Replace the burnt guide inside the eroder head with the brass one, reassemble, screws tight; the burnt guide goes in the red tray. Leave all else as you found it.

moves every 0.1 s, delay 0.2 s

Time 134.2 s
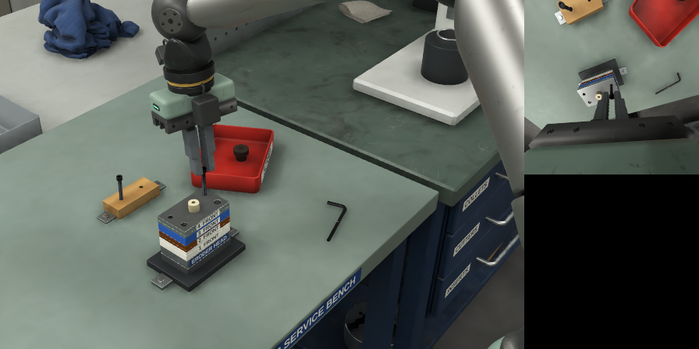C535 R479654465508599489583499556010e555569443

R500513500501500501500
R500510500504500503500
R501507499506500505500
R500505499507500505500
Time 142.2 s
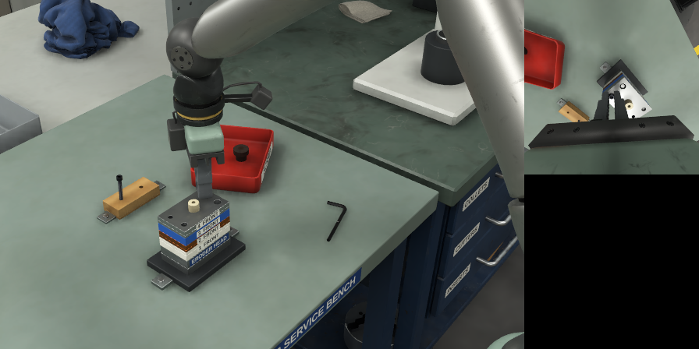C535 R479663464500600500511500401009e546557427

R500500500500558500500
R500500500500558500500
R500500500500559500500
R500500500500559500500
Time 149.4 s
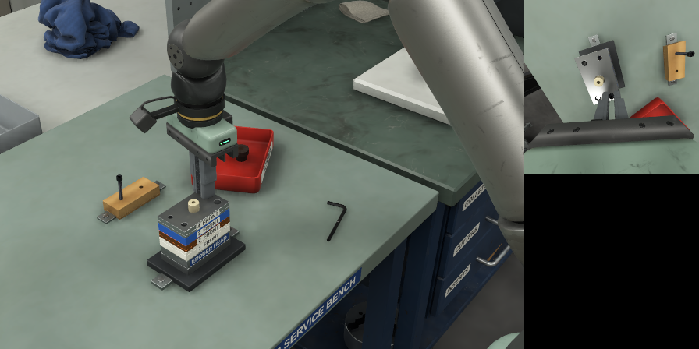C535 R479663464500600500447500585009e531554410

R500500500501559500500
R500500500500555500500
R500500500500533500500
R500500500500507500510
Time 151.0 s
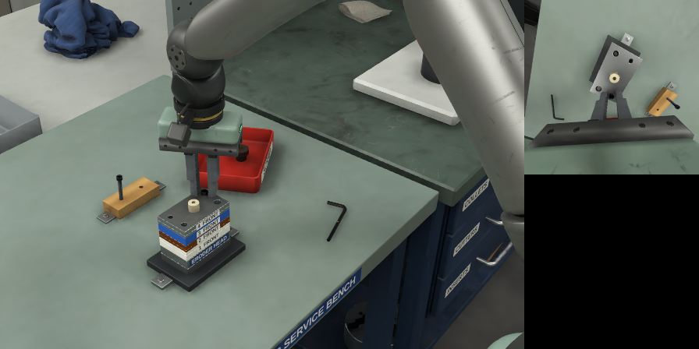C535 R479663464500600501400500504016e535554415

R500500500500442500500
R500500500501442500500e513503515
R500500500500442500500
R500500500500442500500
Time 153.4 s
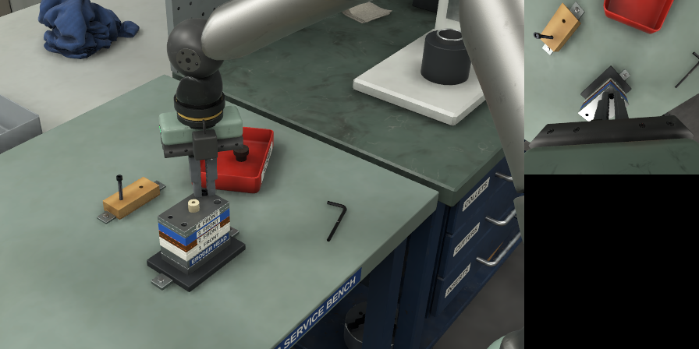C535 R479663464499600500599501510009e556565439

R500500500500558500500
R500500500500559500500
R500500500500558500500
R500500500500558499500
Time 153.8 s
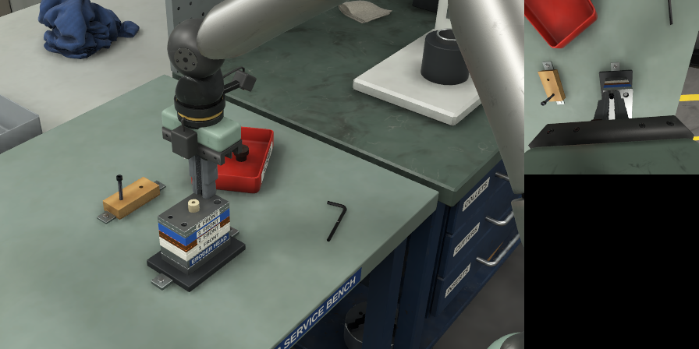C535 R479663464499600500570500429009e551560432

R500500500499558499500e489495488
R500500500500558500500
R500500500500558500500
R500500500500558500500
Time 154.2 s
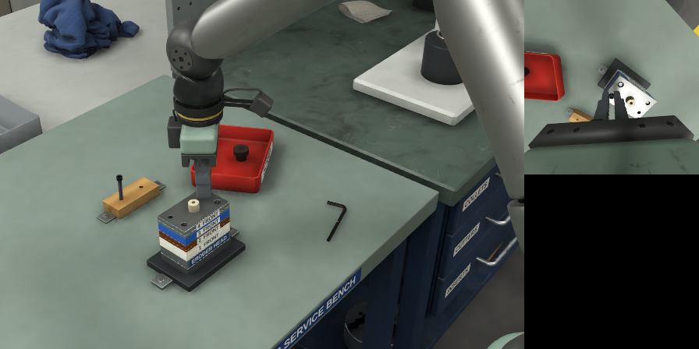C535 R479663464500600500488500401009e545557426

R500500500500559500500
R500500500500559500500
R500500500500558500500e491499489
R500500500500558500500
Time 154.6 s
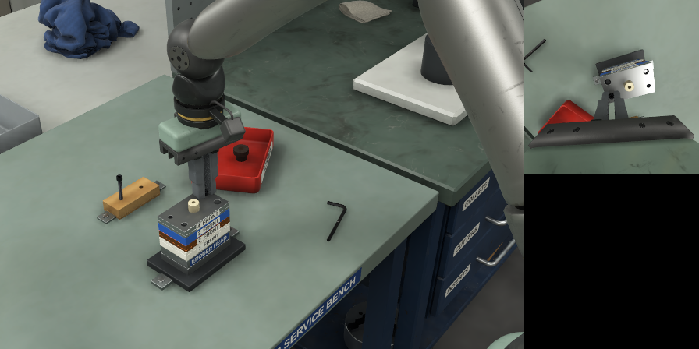C535 R479664464500600500415500448009e540555420

R500500500500559500500
R500500500500558500500
R500500500500558500500
R500500500500558500500
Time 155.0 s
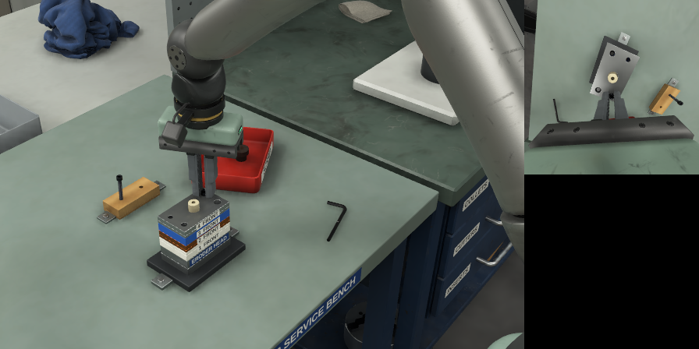C535 R479664464500600500406500534009e535554414

R500500500500558500500
R500500500500558500500
R500500500500558500500
R500500500500559500500e489502490
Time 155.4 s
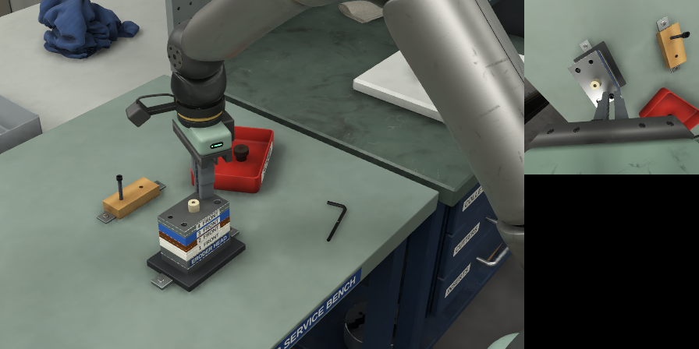C535 R479664464499600500467500594009e530555409

R500500500500554500500
R500500500500533500500
R500500500500507500510
R500500500500477500507
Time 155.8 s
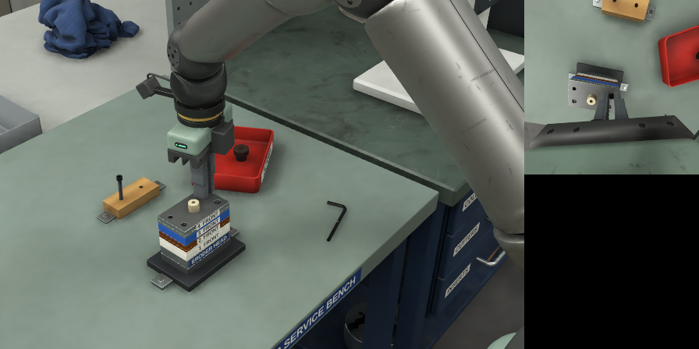C535 R479664464499600500546500589009e525556404

R500500500500453500500
R501500500500443500500
R500500500500442500500
R500500500500442500500
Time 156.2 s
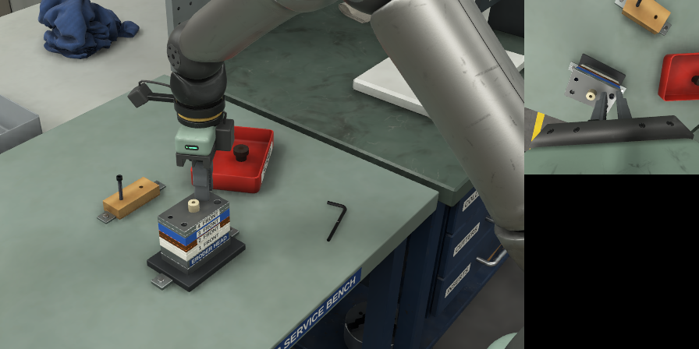C535 R479664464499600500504500600016e526555405

R500500500500441500500
R501500500500442500500
R500500500500442500500
R500500500500442500500e513501515
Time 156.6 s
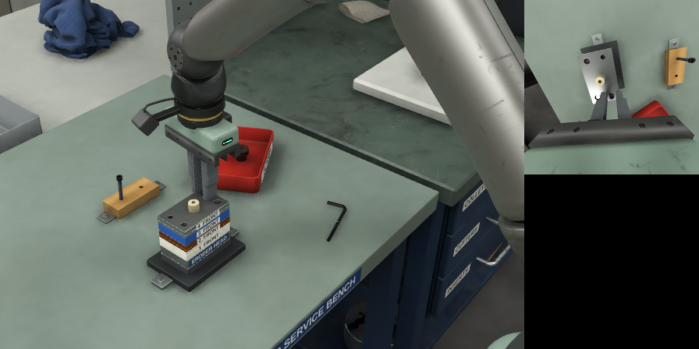C535 R479664464500600500424500565016e531554411

R500500500500442500500
R500500500500441500500
R500500500500441500500
R500500500500442500500
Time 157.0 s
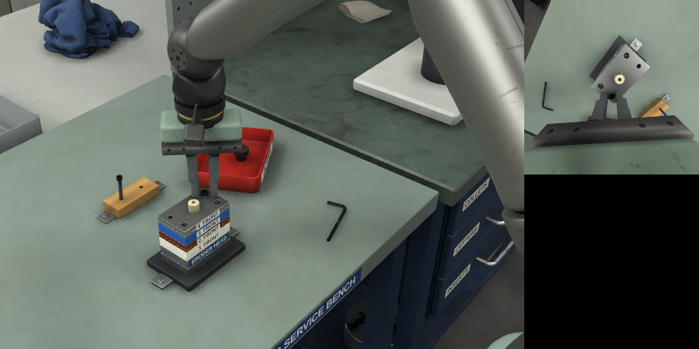C535 R479664464500600500402500482016e537555416

R500500500500442500500
R500500500500442500500
R500500500500442500500e513505515
R500500500500442500500
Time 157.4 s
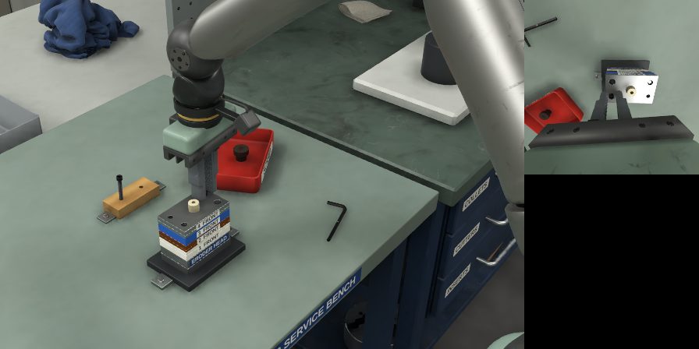C535 R479664464500600500453500412016e542556422

R500500500500442500500
R500500500500442500500
R500500500500442500500
R500500500500442500500
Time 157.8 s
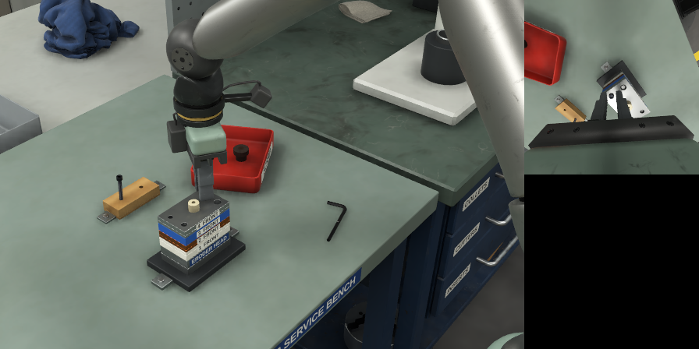C535 R479663464500600500539500408016e547558428

R500500500500442501500e514510517
R500501500500442500500
R500500501500442500500
R500500500500442500500
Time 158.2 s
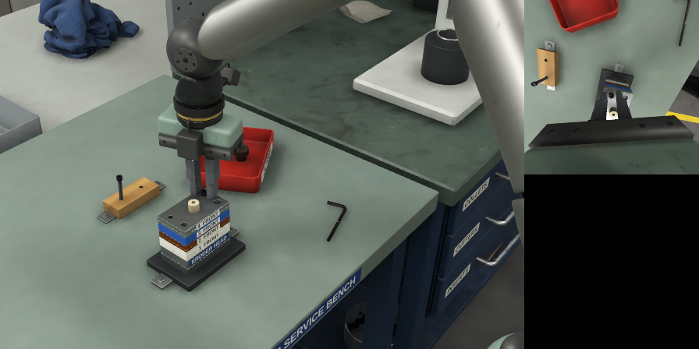C535 R479663464500600500596500473016e553561435

R501500500500446500500
R500500500500466500500
hold
hold
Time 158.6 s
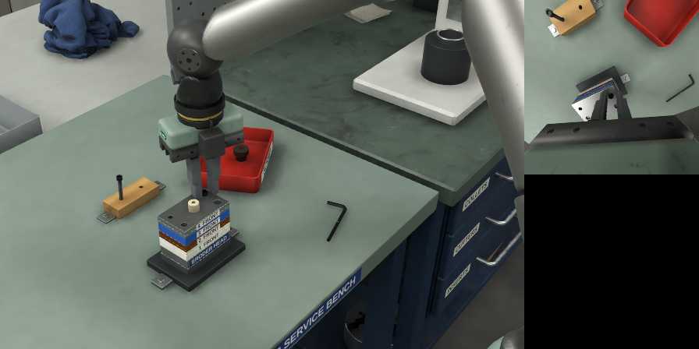C535 R479663464500600500585500552016e557566441

hold
R500501499500523500484
R500501499500546500500e493492491
R500500500500554500500
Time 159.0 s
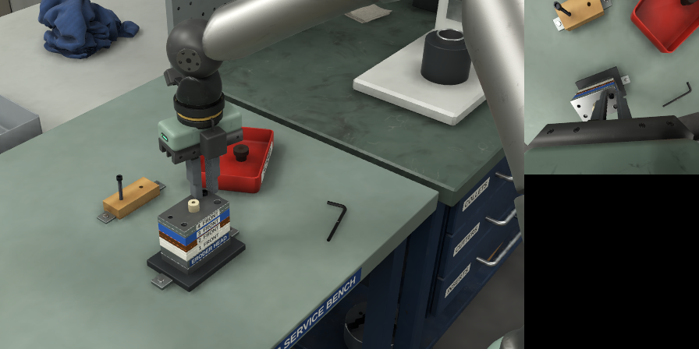C535 R479664464500600500586500551013e558567442

R500500500499555500500
R500500500500554500500
R500500500500554500500
R500500500500555500500
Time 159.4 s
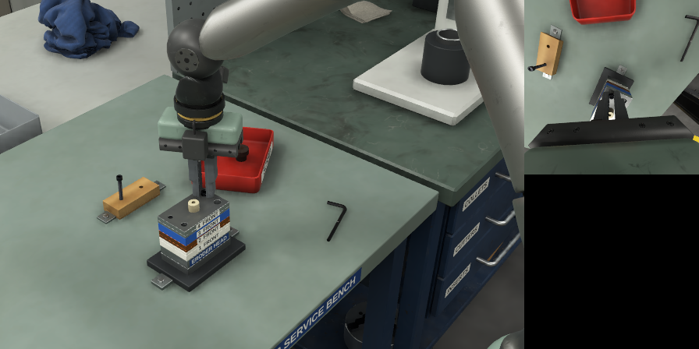C535 R479664464500600500596500472009e554563437

R500500500500555499500
R500500500500554499500
R500500500500554500500
R500500500500554500500
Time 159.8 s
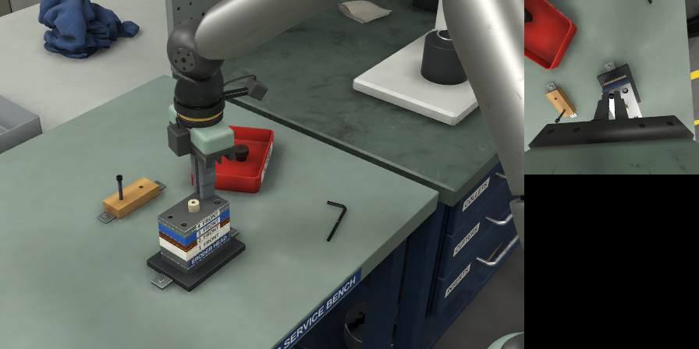C535 R479664464500600500543500410009e548559430

R500500500500554500500
R500500500500554500500e491497490
R500500500500555500500
R500500500500555500500
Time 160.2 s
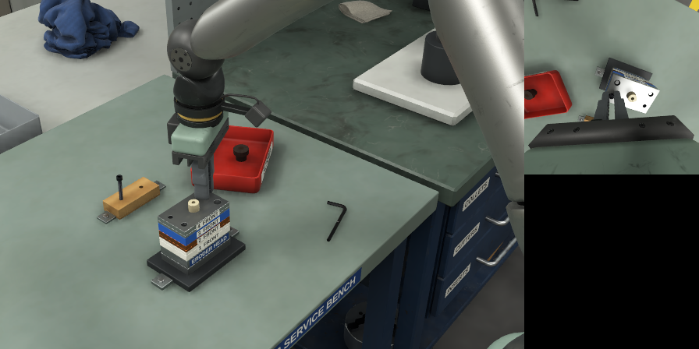C535 R479664464500600500463500407009e543556424

R500500500500555500500
R500500500500554500500
R500500500499554500500
R500500500499555500500
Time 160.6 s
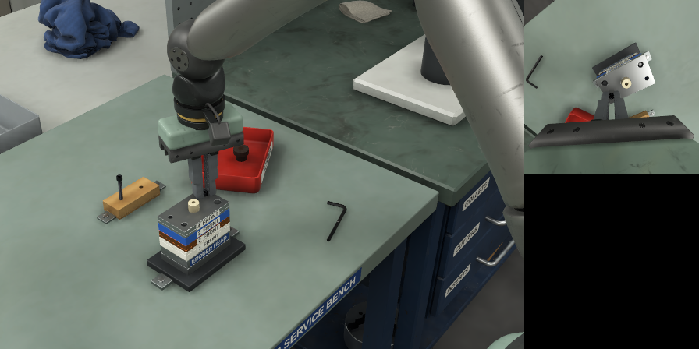C535 R479664464500600500406500466009e539555419

R500500500500555500500
R500500500500554499500
R500500500500554499500
R500500500500555500500e491500490
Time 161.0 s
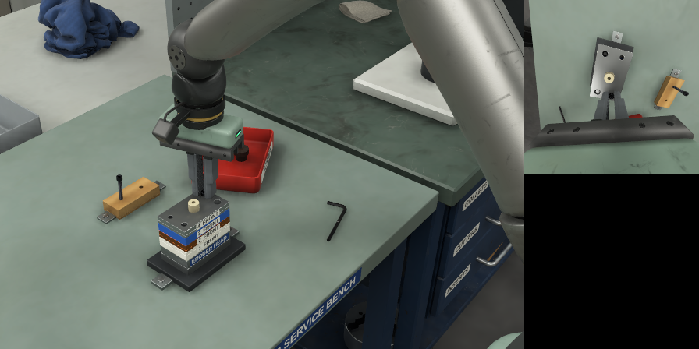C535 R479664464500600500412500547009e534554413

R500500500500555500500
R500500500500555500500
R500500500500551500500
R500500500500531500500
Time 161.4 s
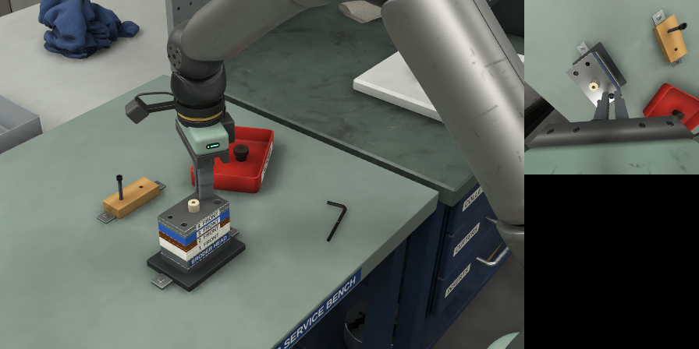C535 R479664464500600499476501597009e529555409

R501500500500511500510
R500500500501502500507
hold
hold
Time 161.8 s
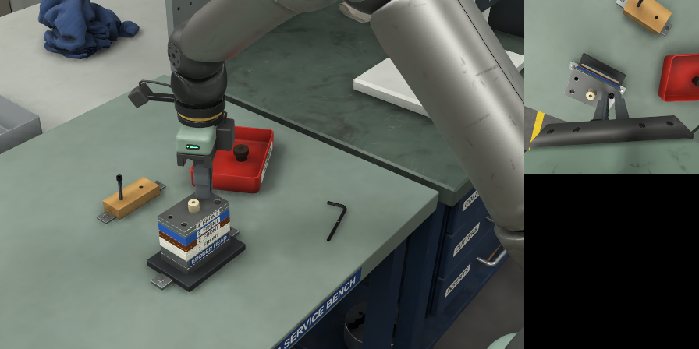C535 R479664464499600500515500599018e526555405

hold
hold
R500493500500488500500
R498486501500475500500
R490487506500464500500
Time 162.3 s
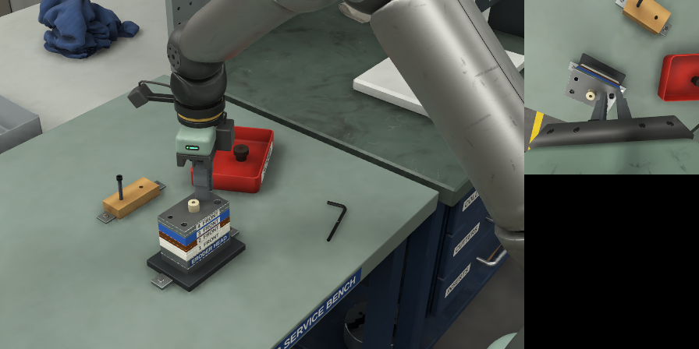C535 R479663464500600500512500599016e526555405

R480493512500456499500
R474498516500451499500
R472500517499450500503
R472502516499450500500
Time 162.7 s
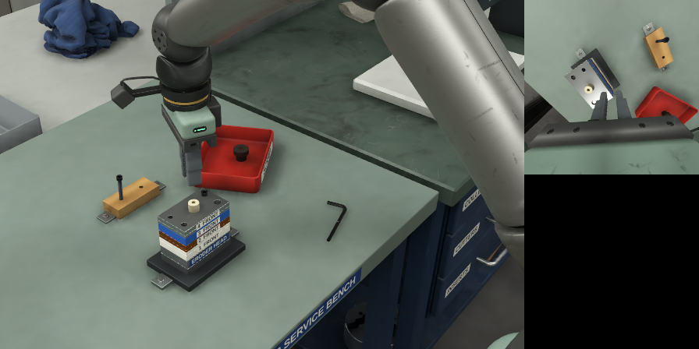C535 R473659468500600500454500589016e528556409

R473505516500450501500
R473506516500450501500e494526525
R473507516500449500503
R473507516500449500500
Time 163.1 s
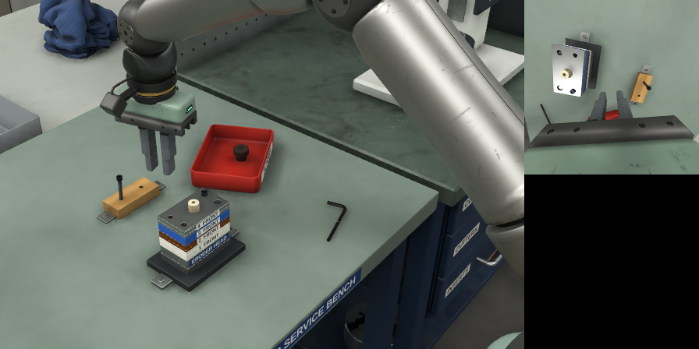C535 R460660475500600499405500532019e524566419

R473507515500450501500
R475507516500452501500
R477508515500456501500
R483510509500469501500
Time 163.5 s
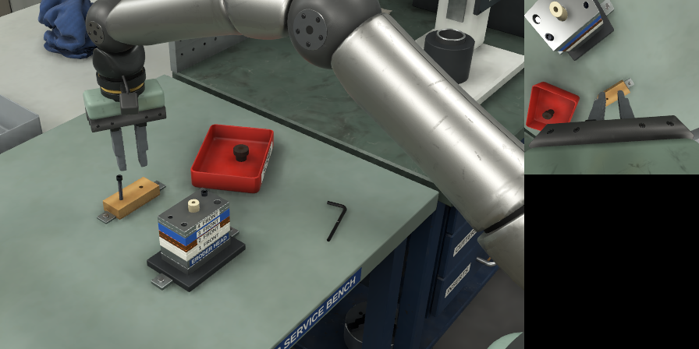C535 R448663482500600499410500456022e519580429

R491512505501482500503
R496508502501492500500
hold
hold
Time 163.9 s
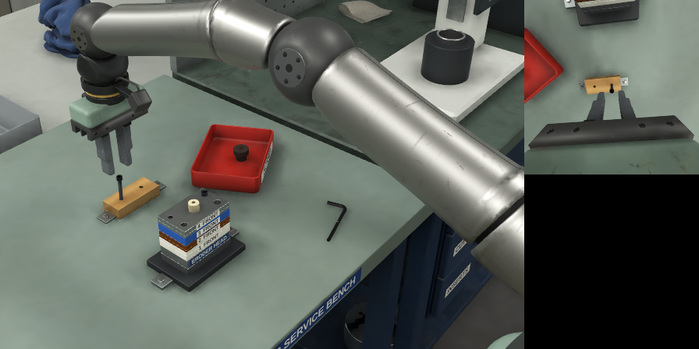C535 R442667486500600500435500424025e514594433

hold
hold
R501504500503500503495
R503508498505500505500
R503509498503500504500
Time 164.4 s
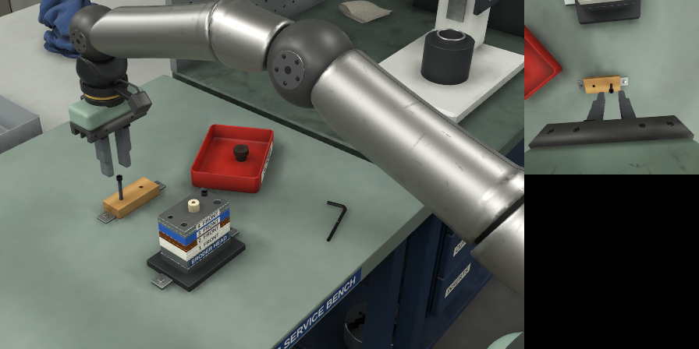C535 R442668486500600500435500424025e514595433

R501509499
R499506500
R500502500501500500500
hold
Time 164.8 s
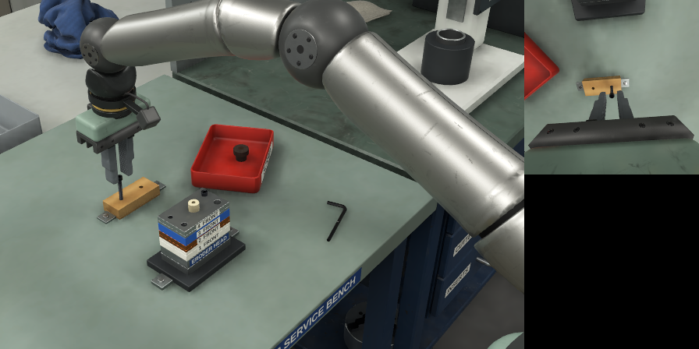C535 R443671486495600504435500424020e517588432

R500500500500500500496
R500500500
hold
R500500500500500500484
